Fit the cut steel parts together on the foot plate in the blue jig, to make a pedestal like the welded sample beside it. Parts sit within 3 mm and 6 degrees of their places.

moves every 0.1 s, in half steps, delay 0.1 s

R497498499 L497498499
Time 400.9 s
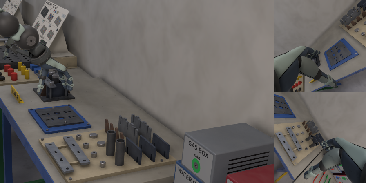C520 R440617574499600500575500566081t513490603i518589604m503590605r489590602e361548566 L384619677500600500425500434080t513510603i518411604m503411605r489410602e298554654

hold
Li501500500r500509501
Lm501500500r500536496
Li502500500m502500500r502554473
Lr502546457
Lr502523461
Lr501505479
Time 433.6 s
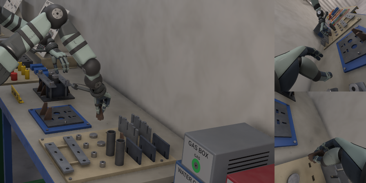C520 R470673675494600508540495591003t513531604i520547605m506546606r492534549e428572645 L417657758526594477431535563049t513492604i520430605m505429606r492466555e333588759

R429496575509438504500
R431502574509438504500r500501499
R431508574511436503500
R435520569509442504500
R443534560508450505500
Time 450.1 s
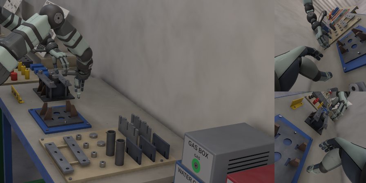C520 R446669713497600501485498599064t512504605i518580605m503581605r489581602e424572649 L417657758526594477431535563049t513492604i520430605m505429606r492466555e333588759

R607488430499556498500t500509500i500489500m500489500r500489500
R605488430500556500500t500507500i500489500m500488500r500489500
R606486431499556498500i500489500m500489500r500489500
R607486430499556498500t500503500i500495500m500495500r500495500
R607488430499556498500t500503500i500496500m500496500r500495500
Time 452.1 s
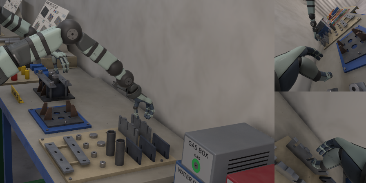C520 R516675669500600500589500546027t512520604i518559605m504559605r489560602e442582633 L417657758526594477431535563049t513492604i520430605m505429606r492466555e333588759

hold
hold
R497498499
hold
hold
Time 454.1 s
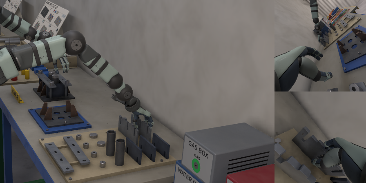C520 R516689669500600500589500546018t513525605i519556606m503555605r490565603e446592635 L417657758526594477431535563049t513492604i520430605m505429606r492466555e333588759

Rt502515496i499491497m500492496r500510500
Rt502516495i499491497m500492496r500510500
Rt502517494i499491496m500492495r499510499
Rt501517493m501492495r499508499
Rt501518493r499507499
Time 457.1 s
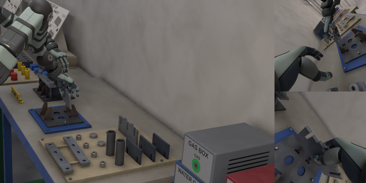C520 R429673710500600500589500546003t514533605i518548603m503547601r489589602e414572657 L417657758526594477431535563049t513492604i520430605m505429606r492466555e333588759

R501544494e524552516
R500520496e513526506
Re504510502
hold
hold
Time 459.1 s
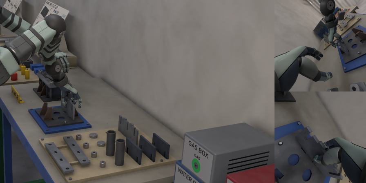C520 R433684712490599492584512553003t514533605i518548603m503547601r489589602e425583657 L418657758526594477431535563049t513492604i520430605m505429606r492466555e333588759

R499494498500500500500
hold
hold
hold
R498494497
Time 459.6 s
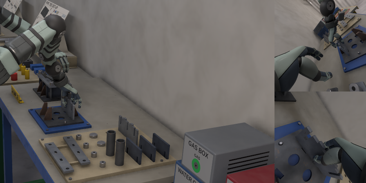C520 R433684712490599492584513553003t514533605i518548603m503547601r489589602e425583657 L417657758526594477431535563049t513492604i520430605m505429606r492466555e333588759

R495494496
hold
hold
hold
R499494498496498498500
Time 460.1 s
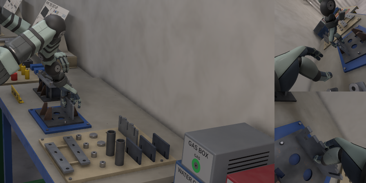C520 R432684712490599492584513553003t514533605i518548603m503547601r489589602e424583657 L417657758526594477431535563049t513492604i520430605m505429606r492466555e333588759

R500494500494498494500
R500496500
R499498498499500498500
R500500496
R500500496
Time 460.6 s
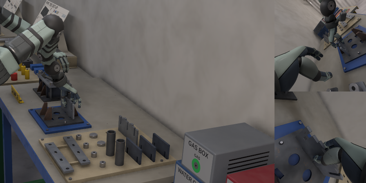C520 R432685713493599489583512554003t514533605i518548603m503547601r489589602e423584659 L417657758526594477431535563049t513492604i520430605m505429606r492466555e333588759

R498504497
R499504498
R499502498
hold
hold
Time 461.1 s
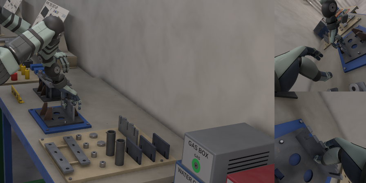C520 R432687712493599489583512554003t514533605i518548603m503547601r489589602e423585659 L417657758526594477431535563049t513492604i520430605m505429606r492466555e333588759

R498498497t500514495i499494498m500495498
Rt500505498i500498499m500498499
R498496497t500499500i500501500m500501500
hold
Rt500499500i500501500m500501500
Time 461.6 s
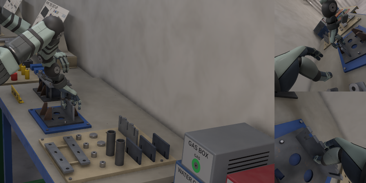C520 R432687712493599489583512554004t514531605i518549603m503548601r489589602e423585659 L417657758526594477431535563049t513492604i520430605m505429606r492466555e333588759

R500494496i500501500m500501500
R500478496t500497500i500503500m500503500
R500458496t500492500i500509501m500509502
R503434493t499490500i500510502m500510503
R511416488r500501500
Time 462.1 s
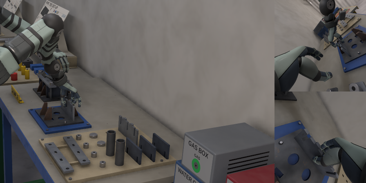C520 R432682712493599489583512554012t514528605i518554603m503552601r489589602e422582658 L417657758526594477431535563049t513492604i520430605m505429606r492466555e333588759

R541420467501502497500m501504502
R569438445502504496500i499500500m501501501
R589462432505504497500t500499500
R596478428505504497500i500498500
R596488428503504498500
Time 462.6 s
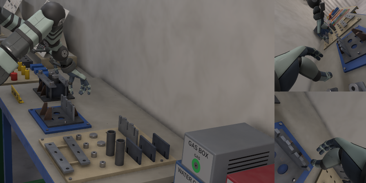C520 R443665704494599491585510552027t513520605i518561605m503560605r489590602e428569642 L417657758526594477431535563049t513492604i520430605m505429606r492466555e333588759

R596494428503502498500
R596494428505502497500r500499500e545514422
R596496428505504497500
R596498428505504497500r500498500
R596500428504504495500r500498500
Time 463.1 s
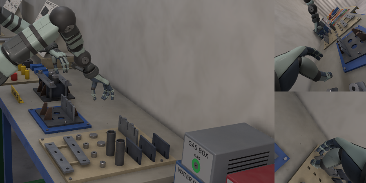C520 R472663683496600495587505550027t513520605i518559605m504560605r489590602e439570620 L417657758526594477431535563049t513492604i520430605m505429606r492466555e333588759

R596506428504504495500r500497500
R591514431505504497500r500497500
R577530442505504497500r500497500
R559542456r500497500
R533542474r500497500
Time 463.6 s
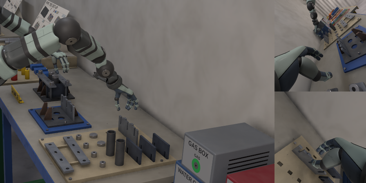C520 R497667665499600499588501547027t513520605i518559605m504560605r489586602e445577605 L417657757526594477431535563049t513492604i520430605m505429606r492466555e333588759

R512536490502500499500r500497500
R501520497r500497500
Rr500497500
Rr500497500
Rr500497500
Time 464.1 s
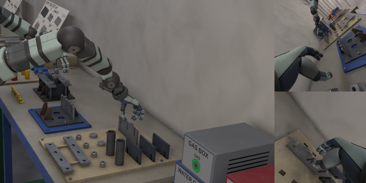C520 R502675662500600500588500547027t513520605i518559605m504560605r489581602e448582604 L417657757526594477431535563049t513492604i520430605m505429606r492466555e333588759

Rr500497500
Rr500497500
R500498500r500497500
R498498501r500497500
Rr500497500
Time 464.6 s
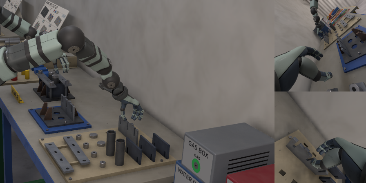C520 R502675662500600500589500547027t513520605i518559605m504560605r489577602e448582604 L417657757526594477431535563049t513492604i520430605m505429606r492466555e333588759

Rr500497500
Rr500497500
Rr500497500
R499506498r500497500
R499520498r500497500
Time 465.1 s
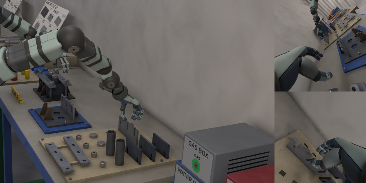C520 R502675662500600500588500547027t513520605i518559605m504560605r490572602e448582605 L417657757526594477431535563049t513492604i520430605m505429606r492466555e333588759

R499534498r500497500e513528509
R499544498r500497500
R499544498r500497500
R499540498r500497500
R497530499r500497500
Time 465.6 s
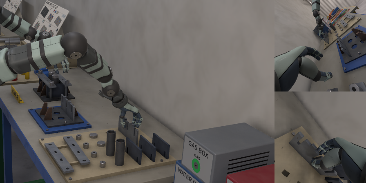C520 R502684662500600500589500547027t513520605i518559605m504560605r490568602e451588606 L417657757526594477431535563049t513492604i520430605m505429606r492466555e333588759

R497518499r500497500
Rr500497500
R499500498r500497500
Rr500497500
Rr500497500
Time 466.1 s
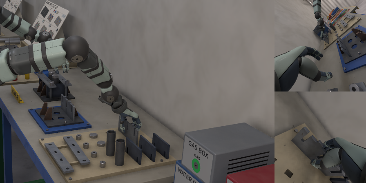C520 R502689662500600500588500547027t513520605i518559605m504560605r490564602e452591608 L417657757526594477431535563049t513492604i520430605m505429606r492466555e333588759

Rr500497500
Rt500511500i501496501m499495501r500509501
Rt501515498i501491498m500491497r501509501
Rt502515498i500491498m500491497r501510501
Rt503517495i499491497m501491496r500510500
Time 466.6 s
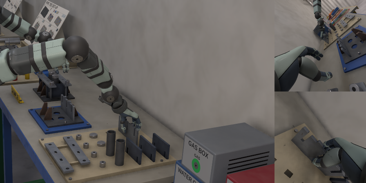C520 R502689662500600500588500547016t513527605i519556605m503556605r490568603e452591608 L417657757526594477431535563049t513492604i520430605m505429606r492466555e333588759

Rt503518494i499491497m500492496r500510500
Rt502518494i499491497m500492496r499510499
Rr500509499
Rt501518493r500508499
hold
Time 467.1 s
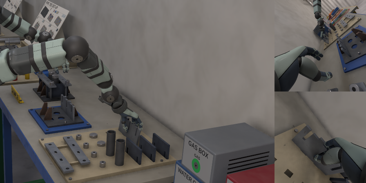C520 R502689662500600500588500547003t514535604i518550604m503551602r490582603e452591608 L417657757526594477431535563049t513492604i520430605m505429606r492466555e333588759

Rt500519492r500504500
Rr500504500
hold
hold
R497478499
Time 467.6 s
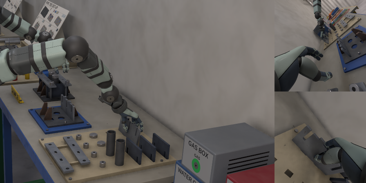C520 R502689662500600500588500547003t513535604i518551604m503551602r490590602e452591608 L417657757526594477431535563049t513492604i520430605m505429606r492466555e333588759

R491456501
R472432513
R442424525
R416426539
R399440547
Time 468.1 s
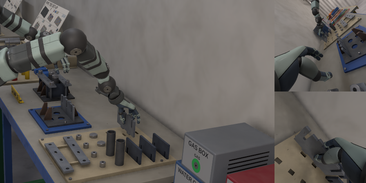C520 R497678665500600500588500547003t513535604i518551604m503551602r490590602e448583606 L418657757526594477431535563049t513492604i520430605m505429606r492466555e333588759

R394456553e477464545
R391468552e476470555
R391472552e469470567
R390474550e461470574
R390474550e454472576
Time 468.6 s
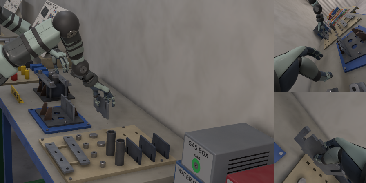C520 R468667679500600500588500547003t513535604i518551604m503550602r490590602e441571617 L418657758526594477431535563049t513492604i520430605m505429606r492466555e333588759

R389474549e446476579
R390474550e440480578
R390476550500502500500e436484578
R390484550
R393496548500500500500
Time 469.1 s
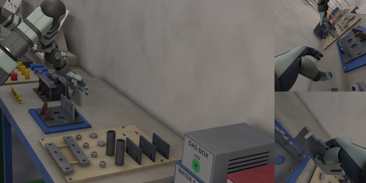C520 R439662694501600500589499546003t513535604i518551604m503550602r490590602e425564638 L417657758526594477431535563049t513492604i520430605m505429606r492466555e333588759

R408528541
R431562529
R463580516e495572567
R490580504e523582547
R502566496e530572529
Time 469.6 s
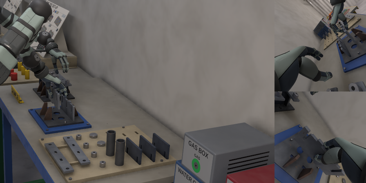C520 R417673704501600500589499546003t513535604i518551604m503550602r490590602e412573658 L417657758526594477431535563049t513492604i520430605m505429606r492466555e333588759

R501542494e527556516
R498516497e514530508
Re504508502
R498494497
hold
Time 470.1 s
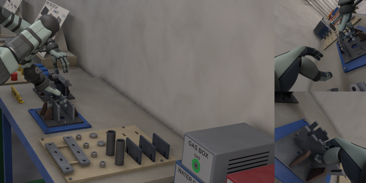C520 R417684704501600500589499546003t513535604i518551604m503550602r490590602e417585663 L417657758526594477431535563049t513492604i520430605m505429606r492466555e333588759

hold
hold
R500494496
R500494496
R500494496
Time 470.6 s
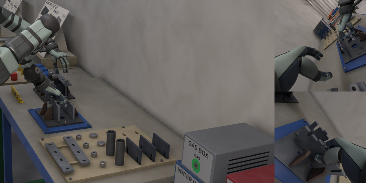C520 R418684704501600500589499546003t513535604i518551604m503550602r490590602e418585663 L417657758526594477431535563049t513492604i520430605m505429606r492466555e333588759

hold
hold
R493494493501496502500
R485492491500494504500
R483492492500494504500
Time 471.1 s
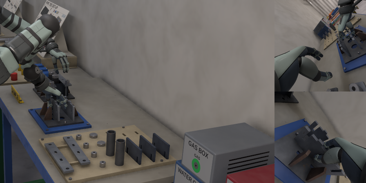C520 R417684704500600500588500547003t513535604i518551604m503550602r490590602e418584662 L417657758526594477431535563049t513492604i520430605m505429606r492466555e333588759

R486492492500494504500
R491494494
R497496495
hold
hold
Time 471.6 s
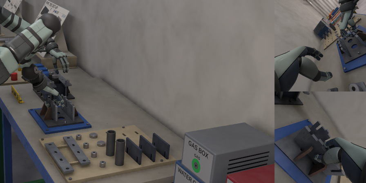C520 R414684703497600500586502551003t513535604i518551604m503550602r490590602e419583661 L417657758526594477431535563049t513492604i520430605m505429606r492466555e333588759

hold
hold
hold
hold
hold
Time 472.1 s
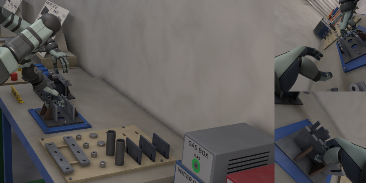C520 R414684702497600500586503551003t513535604i518551604m503550602r490590602e419583661 L417657758526594477431535563049t513492604i520430605m505429606r492466555e333588759

R496496498
R494496499
hold
R499496498
R500500496
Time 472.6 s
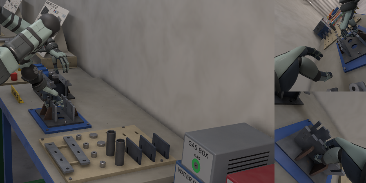C520 R414684703497600500586503551003t513535604i518551604m503550602r490590602e419584662 L417657758526594477431535563049t513492604i520430605m505429606r492466555e333588759

R500502496
R498504497
R499506498
hold
hold
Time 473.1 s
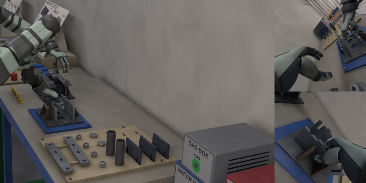C520 R414686703497600500586503551003t513535604i518551604m503550602r490590602e418585663 L417657758526594477431535563049t513492604i520430605m505429606r492466555e333588759

hold
hold
R498500497t499504498i500495498m500496498
R498498497t501500500i500499500m500499500
Rt500499500i500501500m500501500
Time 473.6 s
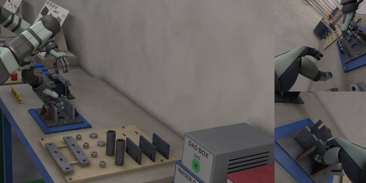C520 R414686703497600500586502551003t513535604i518551604m503550602r490590602e418585663 L417657758526594477431535563049t513492604i520430605m505429606r492466555e333588759

hold
R498498497t500500499i500501500m500501500
R498494497t500499500i500501500m500501500
R498480497t500495500i500505500m500505500
R501462497t499488500i500512500m500512501
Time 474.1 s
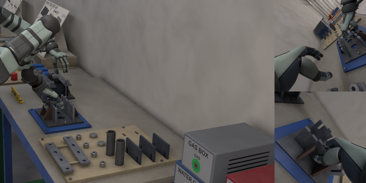C520 R414686703497600500586502551007t513533604i518553604m503552603r490590602e418585663 L417657758526594477431535563049t513492604i520430605m505429606r492466555e333588759

R501446497t499486500i500512501m501513502
R500436496i500507501m501508502
R500442496
R501454497i500498500m500499501
R499474498m500498501
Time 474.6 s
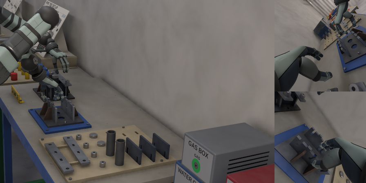C520 R414673703497600501586502551033t512519605i518565605m503565605r490590602e418575656 L417657758526594477431535563049t513492604i520430605m505429606r492466555e333588759

Ri500497500m500497500
Ri500497500m500497500
hold
hold
Rm500499500
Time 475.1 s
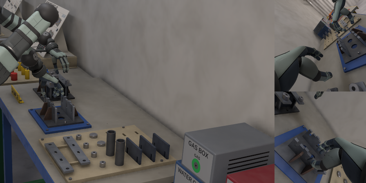C520 R414669703497600500586503551030t512518605i518561605m503561605r490590602e418573655 L417657758526594477431535563049t513492604i520430605m505429606r492466555e333588759

Rt500498500i500503501m500501500
Rt500490501i500511502m500507501r499487501
Rt500480501i501521501m501517502r500461493
Rt500475499i502523499m502524501r501446470
Rt501480497i502517497m502522499r502458455
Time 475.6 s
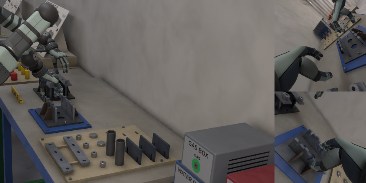C520 R414669703497600500586503551040t512513605i518567607m503565606r489583603e418573655 L417657758526594477431535563049t513492604i520430605m505429606r492466555e333588759

Ri501509497r502481460
hold
Rr501499494
Ri500501500r500500498
hold
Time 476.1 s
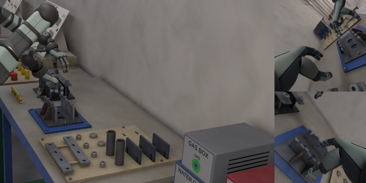C520 R414669703497600500586503551081t513490603i520588604m505589605r492534556e418573655 L417657758526594477431535563049t513492604i520430605m505429606r492466555e333588759

hold
R516498480t500508502i500494501m500498500
R536496463t500512502i500491501m500495500
R559496444t500514502i500488501m500492500
R577496430502500499500t500513500i500489500m500490500
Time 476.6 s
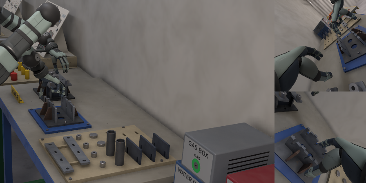C520 R416669701497600500586502551081t513493604i520586605m505589605r492534556e421572652 L417657758526594477431535563049t513492604i520430605m505429606r492466555e333588759

R588494419502502499500t499511500i500489500m500489500e572500405
R592492414t499510500i500489500m500489500e572506386
R596494412499502498500t500510500i500489500m500488500e565512374
R596494412t500510500i500489500m500488500
R596494412t500503500i500495500m500488500
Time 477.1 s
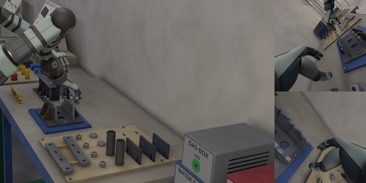C520 R441668678498600501587502550044t512512605i520567605m505572605r492534556e439572624 L417657758526594477431535563049t513492604i520430605m505429606r492466555e333588759

R594492413499502498500t500503500i500496500m500495500
R596492412501502497500t500502500i500498500m500495500
R597494413t500505499i500497500m500498499e501554362
R597494413499502498500t500501500i500499500m500498500e491556380
R596494412499502498500t500504499i500498499m500498499e481554399
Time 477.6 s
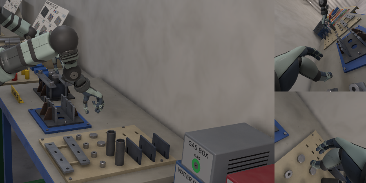C520 R467667655498600501587501549029t513519605i520559605m505560605r492534556e445581585 L417657757526594477431535563049t513492604i520430605m505429606r492466555e333588759

R596494412t500499500i500501500m500499500e478552417
R594494413499502498500i500501500e480550435
R594500413t500499500e484538456
R592510416e490530473
R580524428501500497500
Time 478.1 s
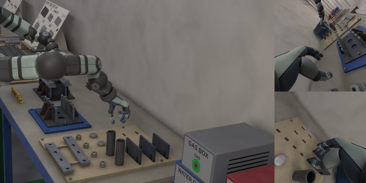C520 R494667631499600501588501547027t512520604i520559605m505559605r492534556e439595563 L417657757526594477431535563049t513492604i520430605m505429606r492466555e333588759

R564540443
R535544466
R512538485499502498500
R501520497
R498504501
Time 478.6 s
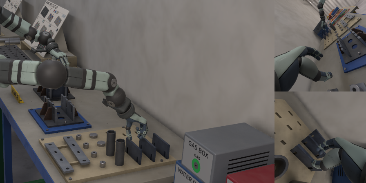C520 R508677618499600501589500546027t512520604i520559605m505559605r492534556e440601562 L418657757526594477431535563049t513492604i520430605m505429606r492466555e333588759

hold
R497498499
hold
hold
R497498502
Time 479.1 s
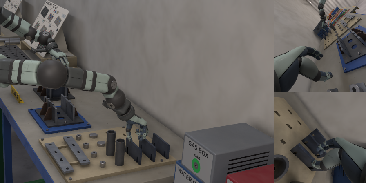C520 R508678618500600500589500546027t512520604i520559605m505559605r492534556e440601563 L417657757526594477431535563049t513492604i520430605m505429606r492466555e333588759

R495498503
hold
hold
hold
R497508499t500503500i500497500m500497500
